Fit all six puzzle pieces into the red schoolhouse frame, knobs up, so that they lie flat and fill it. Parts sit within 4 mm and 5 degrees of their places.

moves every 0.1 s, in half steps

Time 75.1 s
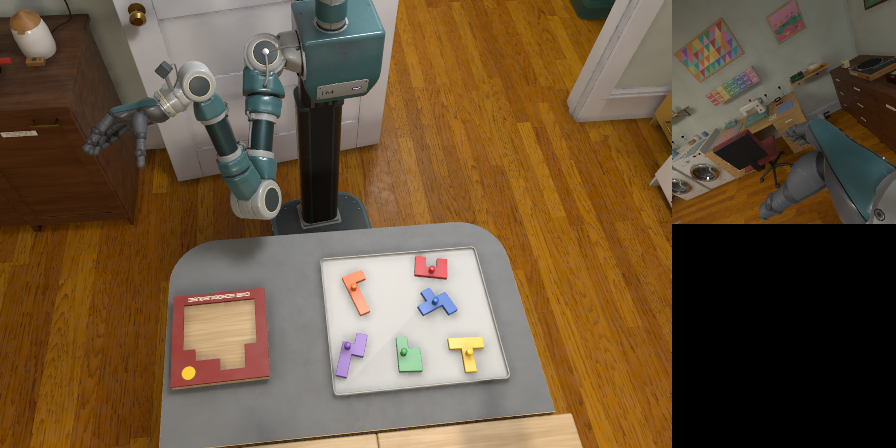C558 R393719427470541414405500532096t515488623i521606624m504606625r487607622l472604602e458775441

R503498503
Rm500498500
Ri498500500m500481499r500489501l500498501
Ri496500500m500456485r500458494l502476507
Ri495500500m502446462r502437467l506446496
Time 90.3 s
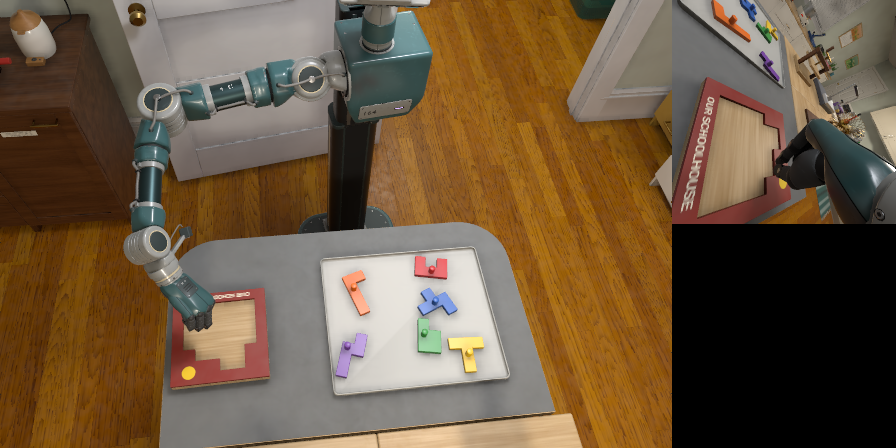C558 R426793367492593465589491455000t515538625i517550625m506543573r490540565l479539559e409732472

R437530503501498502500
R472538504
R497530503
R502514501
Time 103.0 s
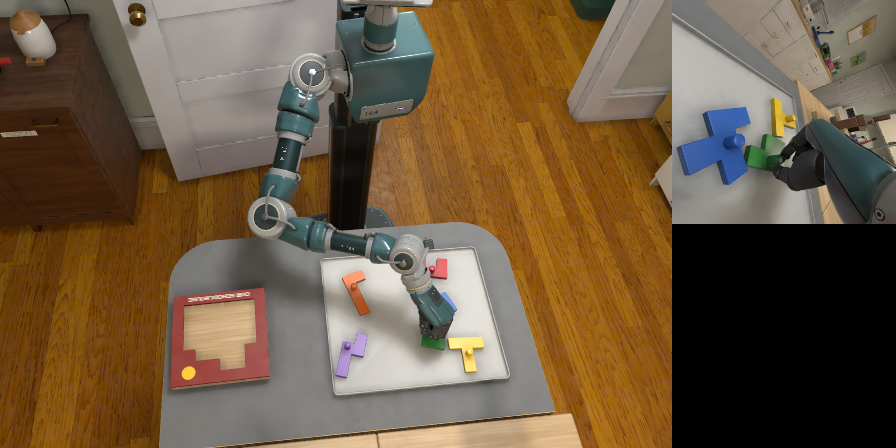C558 R561809369487593467584493447000t515535625i516557626m506544574r490540566l478539559e469771425

R501496504500502500500t500484500i499518500
R504494505500504500500t500489500
R506488507498508501500
R507484509498510501500
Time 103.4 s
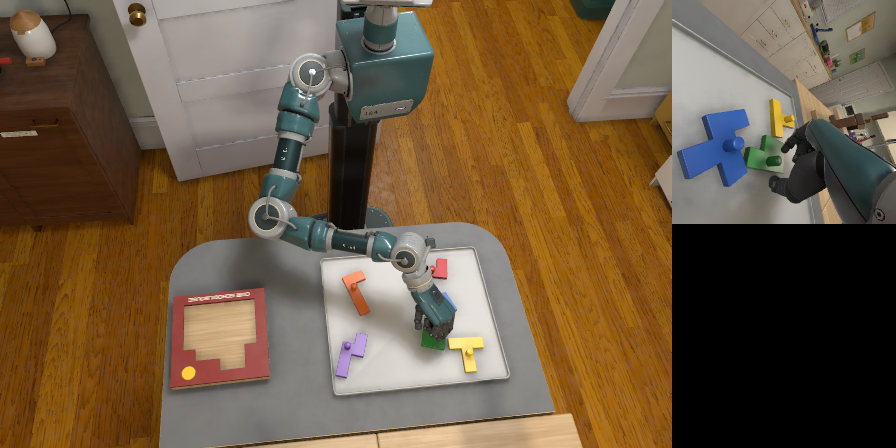C558 R562808370486593467583493444024t515520625i515574626m506544574r490540566l478539559e470771424

R505480509500512500500
R505482509500512500500
R506486507498510501500
R506490507500506500500
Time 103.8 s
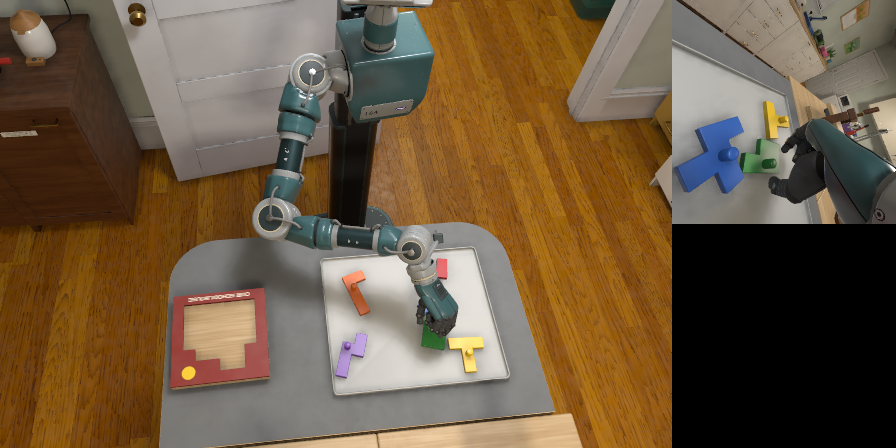C558 R562805371483593468578492438025t515519625i515574626m506544574r490540566l478539559e473771424

hold
hold
hold
hold
R502506506t500504500i500496500
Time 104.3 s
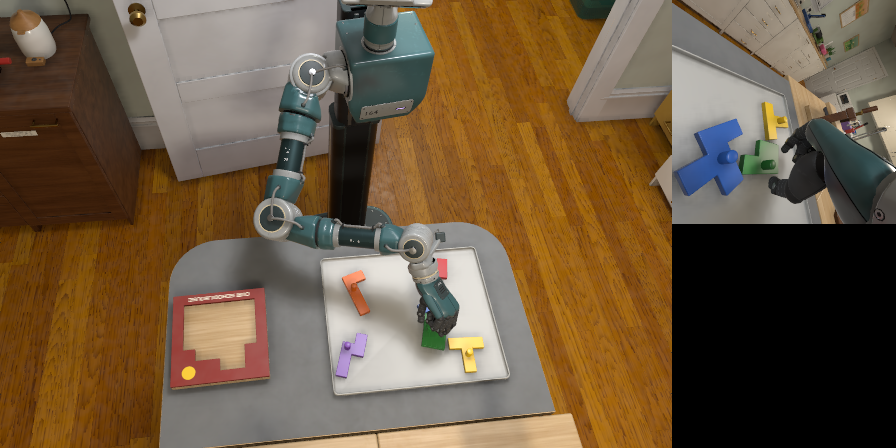C558 R563804371483593468577492437025t515519625i515574626m506544574r490540566l478539559e473771424

R501512510t500506500i500493500
R502514508t500506500i500493500e500500500
R501512504t500505500i500493500
R501510502t500505500i500493500
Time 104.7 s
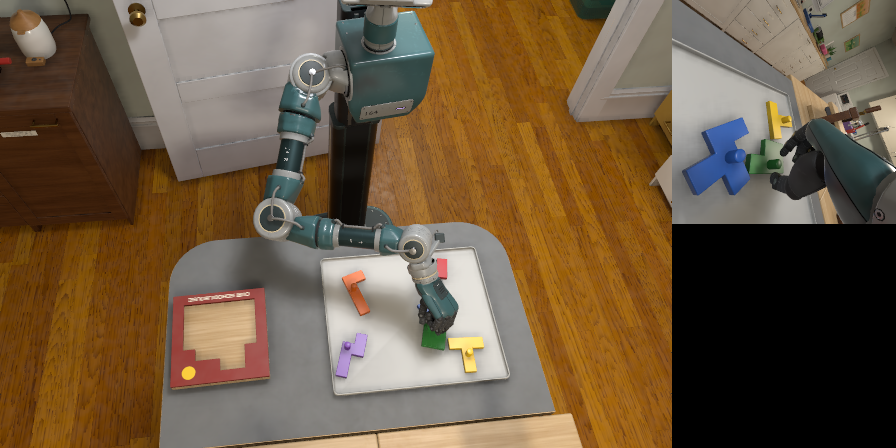C558 R563806372483593468577493437014t515526625i515567626m506544574r490540566l478539559e473771424

R501510504500502500500t500505500i501493500
Rt500505500i501492500
Rt500505500i501493500
Rt500505500i501492500
